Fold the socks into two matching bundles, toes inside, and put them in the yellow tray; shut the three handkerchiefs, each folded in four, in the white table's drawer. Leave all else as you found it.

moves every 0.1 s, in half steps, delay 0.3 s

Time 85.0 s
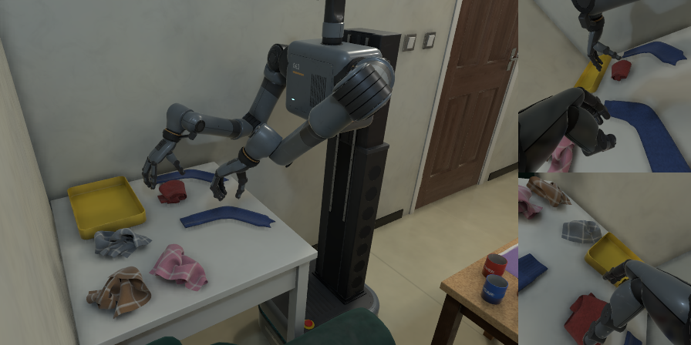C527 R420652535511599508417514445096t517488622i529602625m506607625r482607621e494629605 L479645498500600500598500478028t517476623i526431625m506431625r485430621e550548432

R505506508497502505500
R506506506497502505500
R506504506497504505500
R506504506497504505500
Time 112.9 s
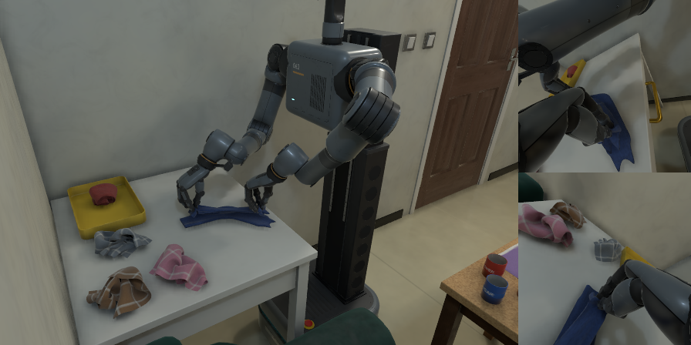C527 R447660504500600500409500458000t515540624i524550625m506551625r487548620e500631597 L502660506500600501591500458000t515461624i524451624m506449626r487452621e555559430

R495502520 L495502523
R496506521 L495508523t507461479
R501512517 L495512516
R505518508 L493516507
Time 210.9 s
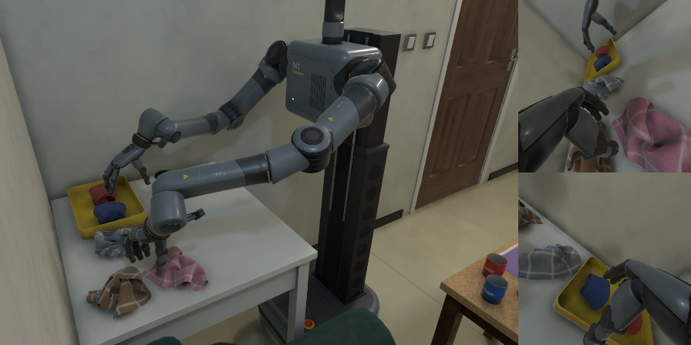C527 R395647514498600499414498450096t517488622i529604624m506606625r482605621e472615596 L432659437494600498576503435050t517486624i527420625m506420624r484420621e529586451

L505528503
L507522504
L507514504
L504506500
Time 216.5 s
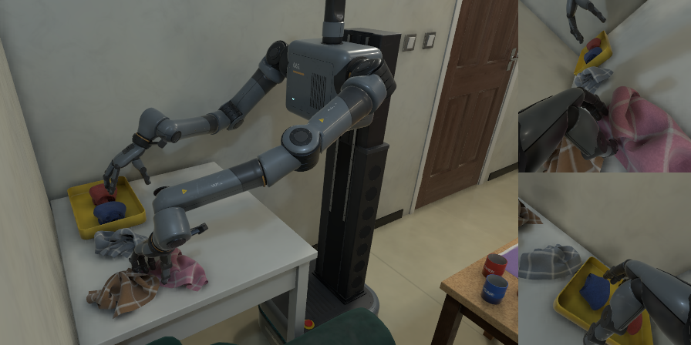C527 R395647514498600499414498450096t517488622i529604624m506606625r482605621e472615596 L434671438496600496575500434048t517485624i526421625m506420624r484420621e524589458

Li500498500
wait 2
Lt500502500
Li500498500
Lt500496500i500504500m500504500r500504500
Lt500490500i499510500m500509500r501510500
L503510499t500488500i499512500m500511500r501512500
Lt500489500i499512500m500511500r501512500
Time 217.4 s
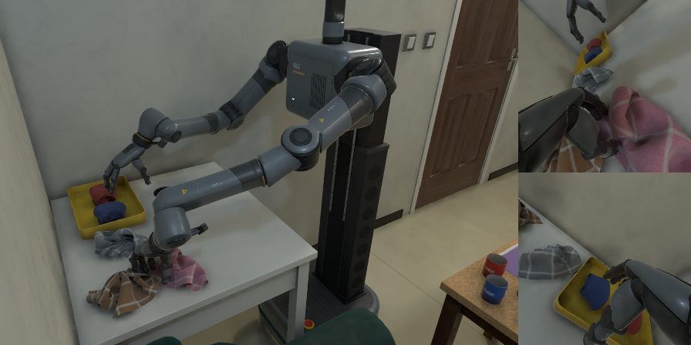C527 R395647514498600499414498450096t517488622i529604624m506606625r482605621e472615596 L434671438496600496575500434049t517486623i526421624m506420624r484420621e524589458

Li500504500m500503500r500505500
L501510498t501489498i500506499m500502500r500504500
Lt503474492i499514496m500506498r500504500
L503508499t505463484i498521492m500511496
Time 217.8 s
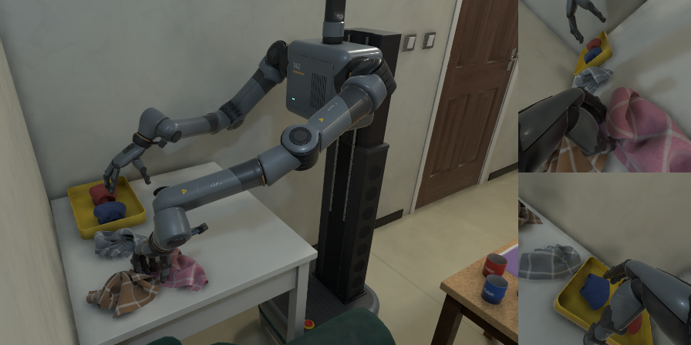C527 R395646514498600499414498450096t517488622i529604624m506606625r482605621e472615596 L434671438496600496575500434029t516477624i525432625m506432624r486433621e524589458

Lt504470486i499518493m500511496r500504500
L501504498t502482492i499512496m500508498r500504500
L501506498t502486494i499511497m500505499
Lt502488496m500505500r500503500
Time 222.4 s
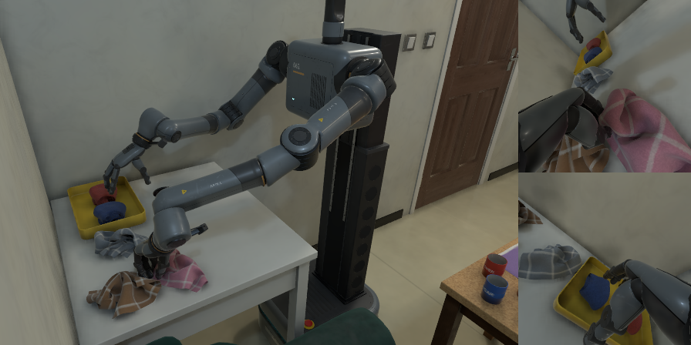C527 R395647514498600499414498450096t517488622i529604624m506606625r482605621e472615596 L434672438496600496575500434000t517459621i524445623m506444623r487447621e524589458

Li498519492
Lt506471484
L501506498t506470484i498519491m500510495r500501500
Lr500501500
Li498519491m500511496
Lr500501500
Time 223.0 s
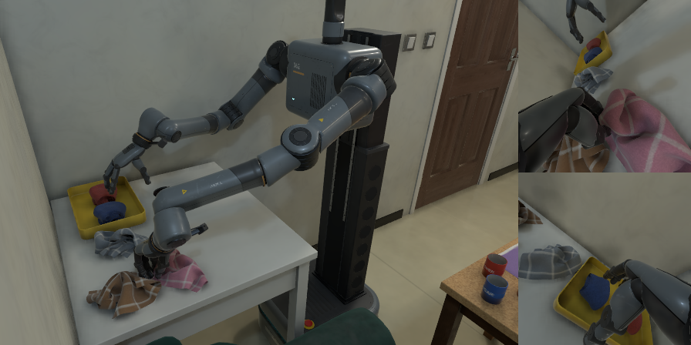C527 R395647514498600499414498450096t517488622i529604624m506606625r482605621e472615596 L434671438496600496575500434000t516459621i524446624m506445624r487449621e524589458

Lm500511495
Lt506468483i498520490r500501500
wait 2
Lr500501500
L498502499
L501498498
L503492499
L506480499
L506468501
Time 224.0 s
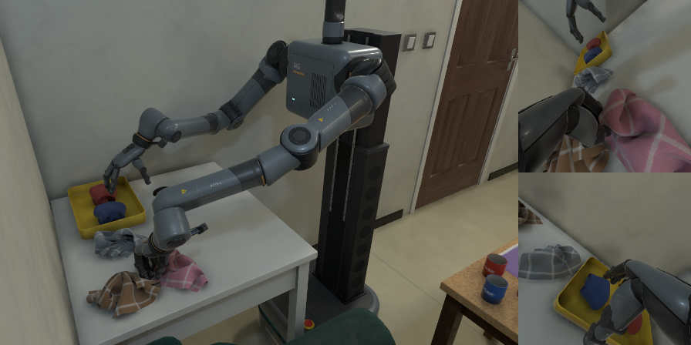C527 R395647514498600499414498450096t517488622i529604624m506606625r482605621e472615596 L434671438496600496575500434000t516459622i524446624m506445624r487451621e524589458

L509462505m500511494
L511464509
L513468513
L514470516
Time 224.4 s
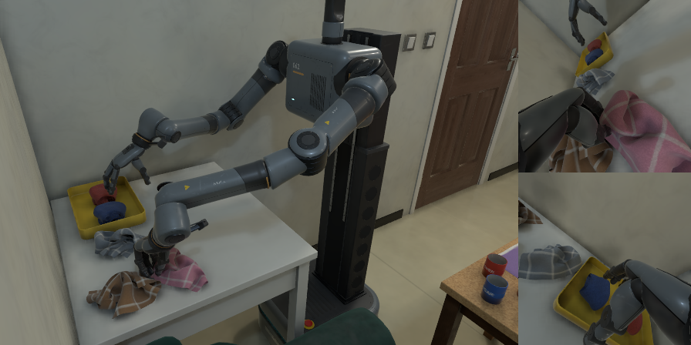C527 R395647514498600499414498450096t517488622i529604624m506606625r482605621e472615596 L435667438497600496575500434000t516459622i524446624m506445624r487451621e529590453

L514476516
L512482512
L507490507
hold
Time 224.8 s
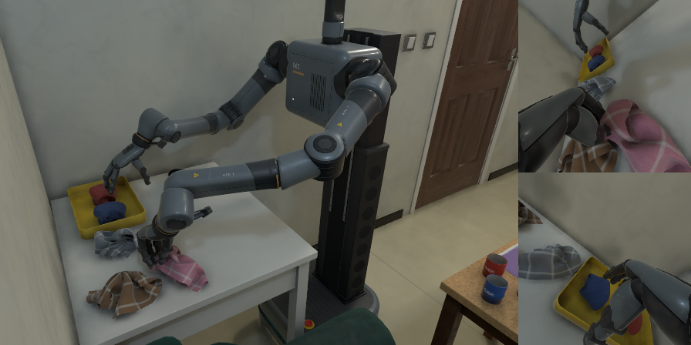C527 R395647514498600499414498450096t517488622i529604624m506606625r482605621e472615596 L438659441496600496575500434000t516459622i524446624m506445624r487451621e539589445

hold
hold
hold
hold
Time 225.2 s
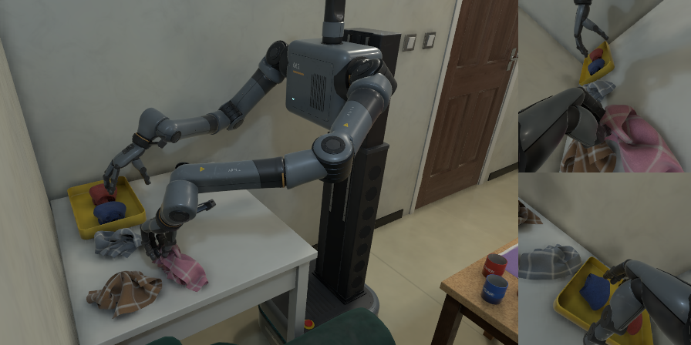C527 R395647514498600499414498450096t517488622i529604624m506606625r482605621e472615596 L439657442497600496575500434000t516459622i524446624m506445624r487451621e541589444

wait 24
L505484503502498501500
L510464506505498503500
L516444508506498506500e536482473
L521432511507496507500e543478468
L522428514510496506500e547480473
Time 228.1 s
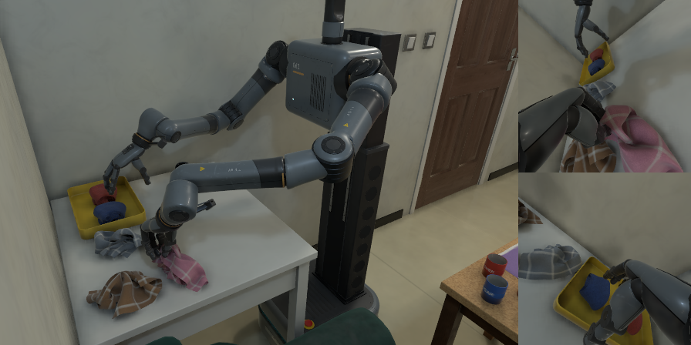C527 R395647514498600499414498450096t517488622i529604624m506606625r482605621e472615596 L439655443496600497576501435000t516459622i524446624m506445624r487451621e543588442

L522428518512496507500e542482477
L521426520511496509500
L522428521511498509500
L522430525511498509500
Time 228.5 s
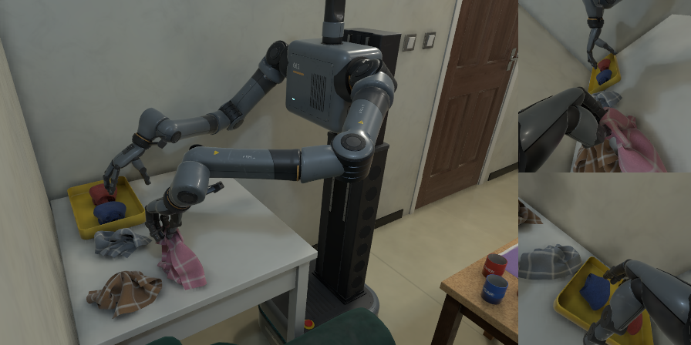C527 R395647514498600499414498450096t517488622i529604624m506606625r482605621e472615596 L444640445491600503577509437000t516459622i524446624m506445624r487451621e553584435

L522432530511498509500
L520434536512498512500
L518436539512498512500
L518438544512498512500
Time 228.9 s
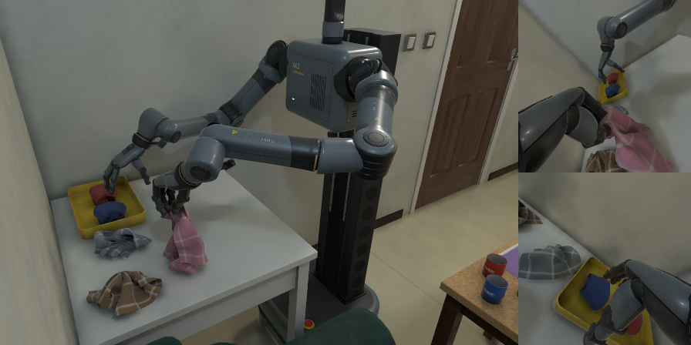C527 R395647514498600499414498450096t517488622i529604624m506606625r482605621e472615596 L447626450484598509578518440000t516459622i524446624m506445624r487451621e560581433

L515440544512498512500e530486493
L514440546511498509500e523482493
L514440546511498509500e519486495
L511440547512496512500e518490497
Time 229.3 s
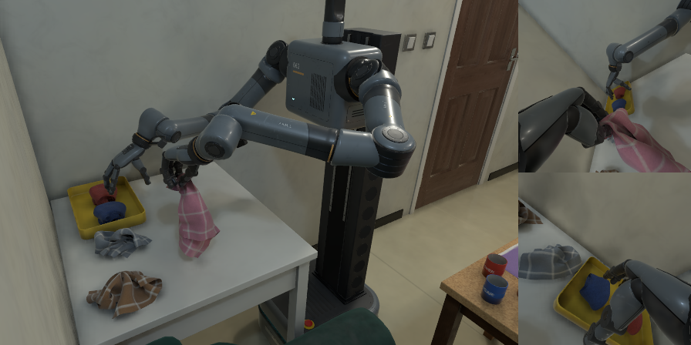C527 R395647514498600499414498450096t517488622i529604624m506606625r482605621e472615596 L452610460474595518576531443000t516458622i524446624m506445624r487451621e570578430

L508442547510496513500e515492498
L506440551509496515500e511488497
L504444551509496512500
L502456543508496510500
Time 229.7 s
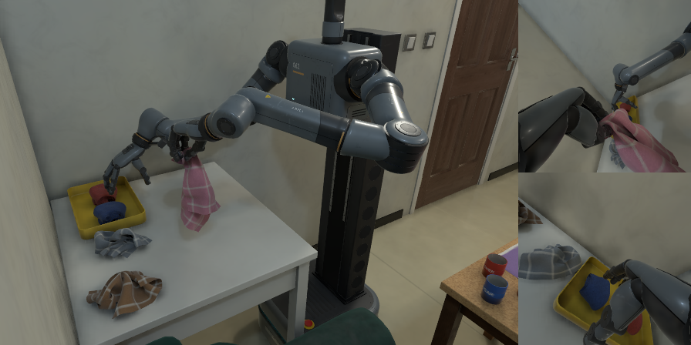C527 R395647514498600499414498450096t517488622i529604624m506606625r482605621e472615596 L454598469467592523575540448000t516458622i524446624m506445624r487451621e573576429

L502470532505498508500
L502486515502498504500
L500496504
L500500500502500501500
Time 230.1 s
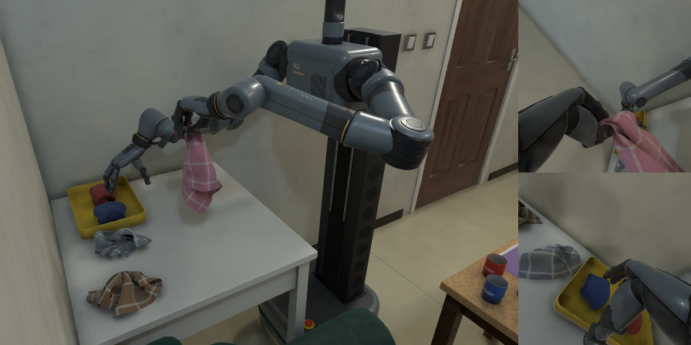C527 R395647514498600499414498450096t517488622i529604624m506606625r482605621e472615596 L454585481457586528572551454000t516458622i524446624m506445624r487451621e575573429

L500500500
hold
hold
hold
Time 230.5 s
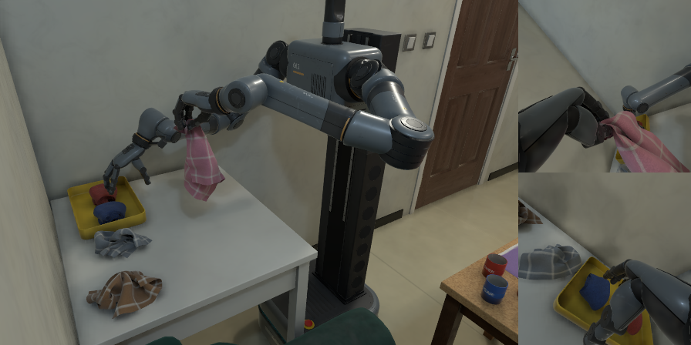C527 R395647514498600499414498450096t517488622i529604624m506606625r482605621e472615596 L454584482456585529572552454000t516458622i524446624m506445624r487451621e575574429

hold
hold
hold
hold
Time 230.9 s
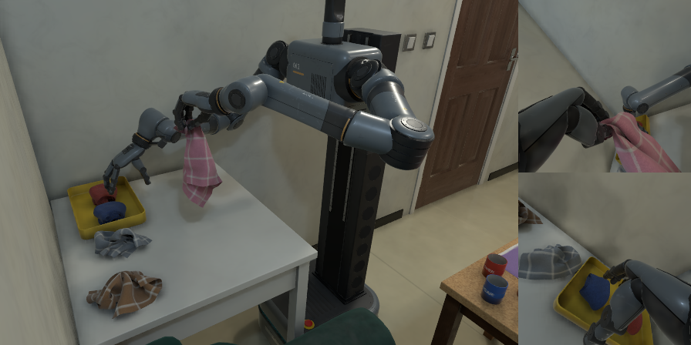C527 R395647514498600499414498450096t517488622i529604624m506606625r482605621e472615596 L454584482456585529572552454000t516458622i524446624m506445624r487451621e575574429

hold
hold
hold
hold
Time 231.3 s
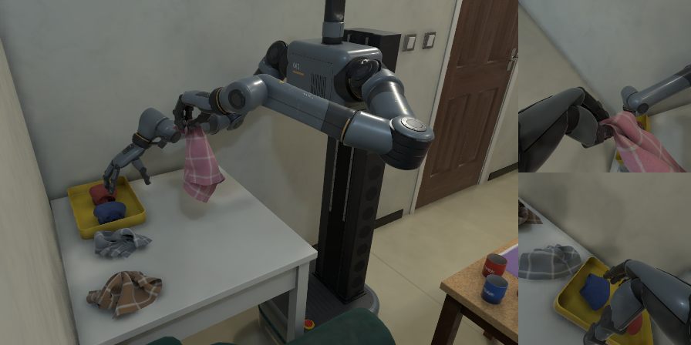C527 R395647514498600499414498450096t517488622i529604624m506606625r482605621e472615596 L454584482456585529572552454000t516458622i524446624m506445624r487451621e575574429

hold
hold
hold
hold
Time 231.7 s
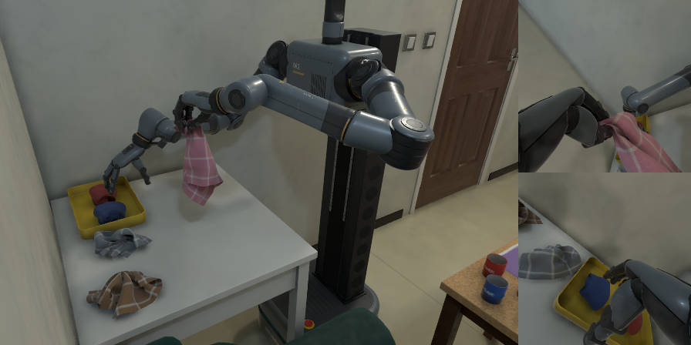C527 R395647514498600499414498450096t517488622i529604624m506606625r482605621e472615596 L454584482456585529572552454000t516458622i524446624m506445624r487451621e575574429

hold
hold
hold
hold
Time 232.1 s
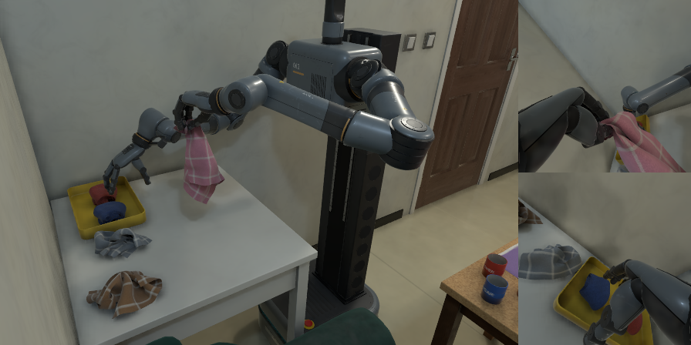C527 R395647514498600499414498450096t517488622i529604624m506606625r482605621e472615596 L454584482456585529572552454000t516458622i524446624m506445624r487451621e575574429

hold
hold
hold
hold
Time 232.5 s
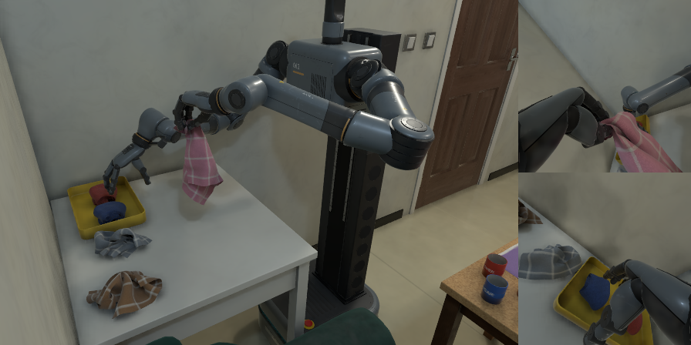C527 R395647514498600499414498450096t517488622i529604624m506606625r482605621e472615596 L454584482456585529572552454000t516458622i524446624m506445624r487451621e575574429

hold
hold
hold
hold
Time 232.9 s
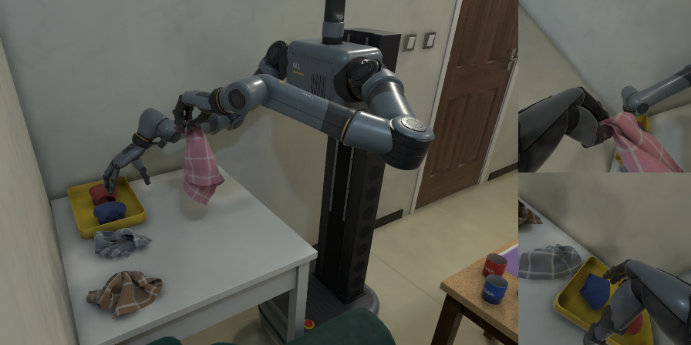C527 R395647514498600499414498450096t517488622i529604624m506606625r482605621e472615596 L454584482456585529572552454000t516458622i524446624m506445624r487451621e575574429

hold
hold
hold
hold
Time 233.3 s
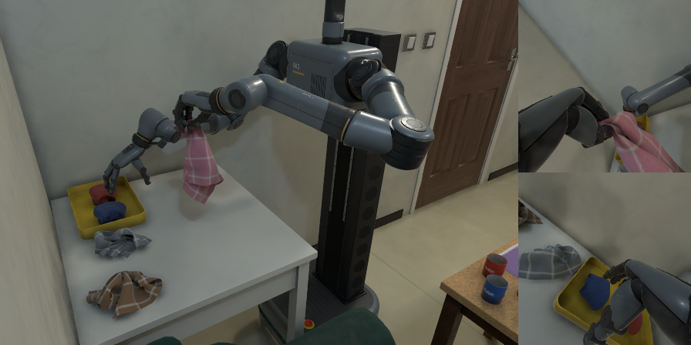C527 R395647514498600499414498450096t517488622i529604624m506606625r482605621e472615596 L454584482456585529572552454000t516458622i524446624m506445624r487451621e575574429

hold
hold
hold
hold
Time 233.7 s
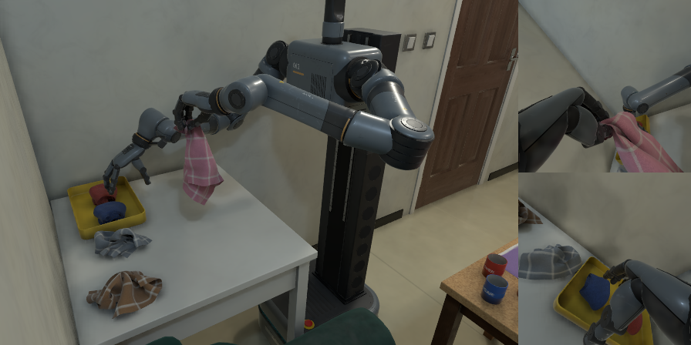C527 R395647514498600499414498450096t517488622i529604624m506606625r482605621e472615596 L454584482456585529572552454000t516458622i524446624m506445624r487451621e575574429

hold
hold
hold
hold
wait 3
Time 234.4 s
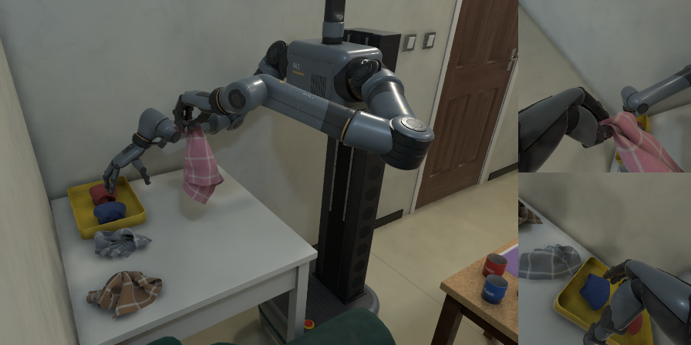C527 R395647514498600499414498450096t517488622i529604624m506606625r482605621e472615596 L454584482456585529572552454000t516458622i524446624m506445624r487451621e575574429

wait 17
R511494502493500496500t500510502i499493501m500496500r500496500
R520488505486500492500t500516502i499488501m500491500r501490500
R532484508481500488500t500517501i499487500m500489500r501488500
R540480511476500485500t500512500i499490500m500489500r501488500
R543478510474500482500t500511500i499490500m500488500r501488500
R544480508472500480500t499513500i499488500m500488500r501488500
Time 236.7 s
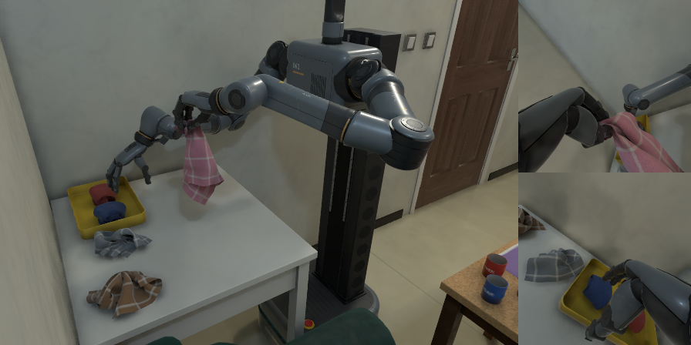C527 R399644514503599490414498450077t517502624i528593625m506598625r483596621e475617599 L454584482456585529572552454000t516458622i524446624m506445624r487451621e575574429

R545480507471500482500t499510500i499489500m500488500r501488500
R544482506473500483500t500505500i499489500m500488500r501488500
R544482506474500482500t500502500i500495500m500489500r500495500
R545482504474500482500t500502500i500496500m500495500r500495500
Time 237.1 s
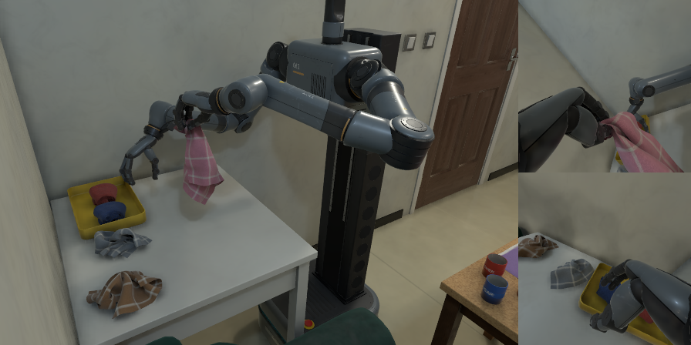C527 R408640515515595472413499450053t517514624i527582625m506586625r484584621e480621603 L454584482456585529572552454000t516458622i524446624m506445624r487451621e575574429

R545484504471500482500m500497500
R545486504471500482500t500499500i500498500
R545486504473500483500t501506499i500496499m500497499
R545486504472502485500t500502500i500500499m500499500
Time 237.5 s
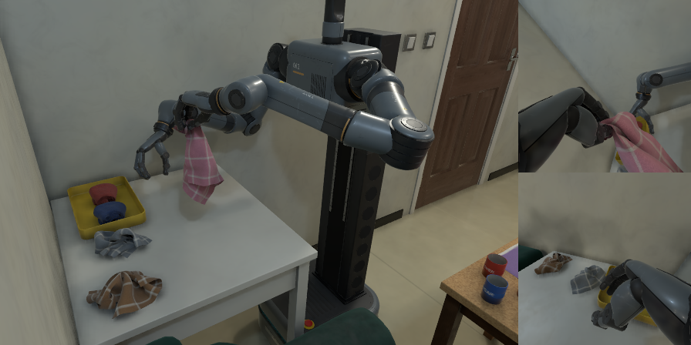C527 R420635515528582450413500451039t517518624i526574625m506575625r485574621e491626608 L454584482456585529572552454000t516458622i524446624m506445624r487451621e575574429

R545490504472502485500i500501500
R548490502470500484500
R547490500471500482500
R546490498473500483500
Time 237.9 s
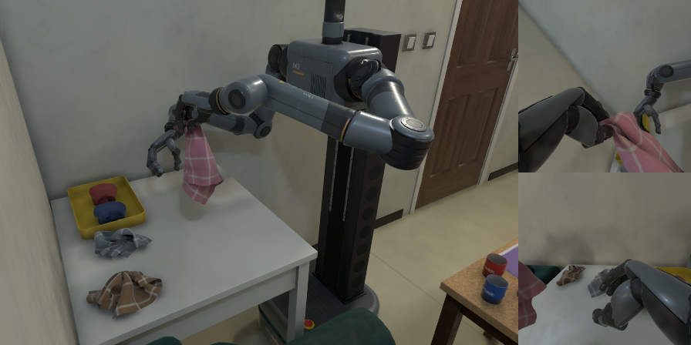C527 R429632515535568436412499452035t517521623i526572624m506573624r485574621e499629610 L454584482456585529572552454000t516458622i524446624m506445624r487451621e575574429

R545490495472502485500
R545490492470502484500e547502512
R545490488470500484500e534498521
R545490481472500485500e534498514
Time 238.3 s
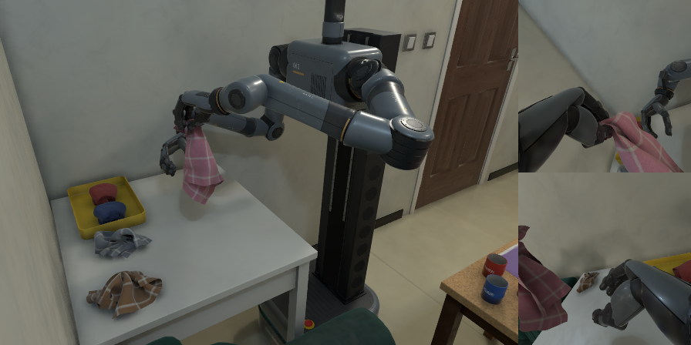C527 R441629514541545421412499453037t517520624i526573625m506573625r485573621e515632611 L454584482456585529572552454000t516458622i524446624m506445624r487451621e575574429

R547490473473500483500e528498512
R547490466473500483500e523498509
R539494467477500488500e514498508
R528496477484500492500e502496513
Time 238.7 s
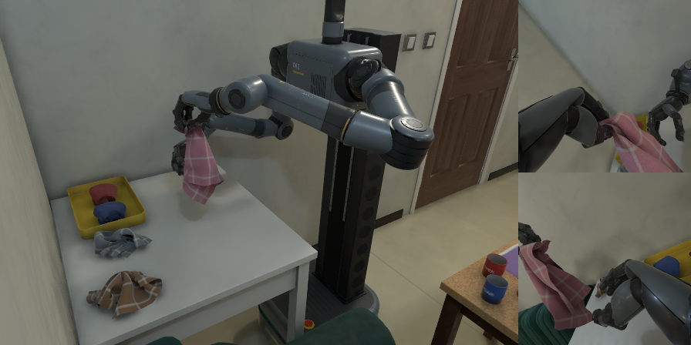C527 R451626510545522413411500454037t517520624i526573625m506573625r485573621e522632615 L454584482456585529572552454000t516458622i524446624m506445624r487451621e575574429

R515498488491498495500e496498510
Re498498503
R500500500
hold
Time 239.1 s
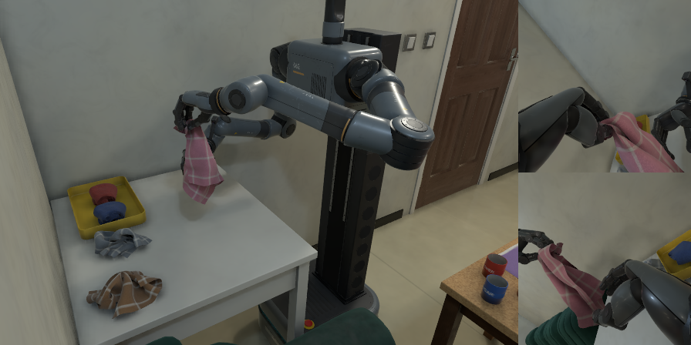C527 R457624504546508412411500454037t517520624i526573625m506573625r485573621e524632617 L454584482456585529572552454000t516458622i524446624m506445624r487451621e575574429

hold
hold
hold
hold
hold
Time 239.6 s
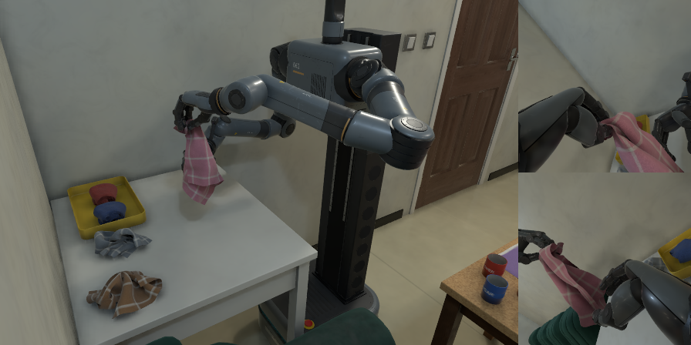C527 R457624504546507412412500453037t517520624i526573625m506573625r485573621e524631617 L454584482456585529572552454000t516458622i524446624m506445624r487451621e575573429

hold
R502498492t500504500i500496500m500496500r500496500
R506498483t500504499i500497499m500498499r500495500
R508500472500502500500t501516496i499491498m500495498
R510500464t500503500i500497500m500497500
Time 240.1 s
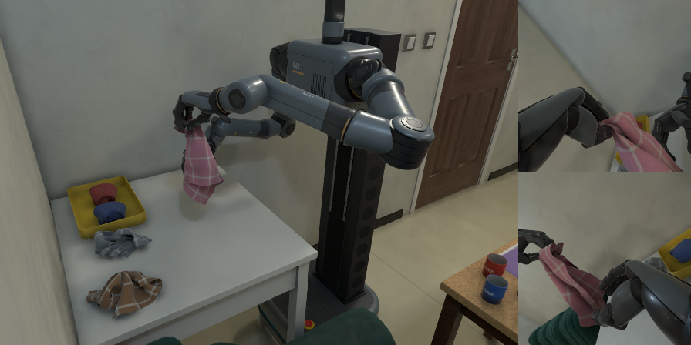C527 R457624504546507412412500453035t517521624i526573625m506573625r485573621e524631617 L454584482456585529572552454000t516458622i524446624m506445624r487451621e575573429

R513498463t501511498i500494499m500496500e490504487
R515498464t500494502i500502501m500500501e480502497
R511500474t501506499i500496499m500498499
R509500482t499494501i500503501m500501500
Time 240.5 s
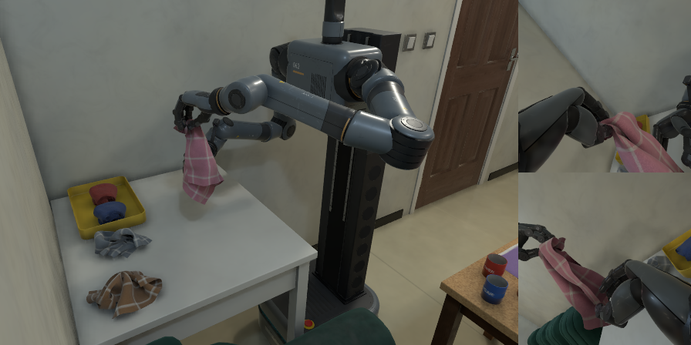C527 R459624497546507411411500454021t517530622i525567624m506568624r485569621e524632613 L454584482456585529572552454000t516458622i524446624m506445624r487451621e575573429

R505498489
Rt499494501m500501501
hold
hold
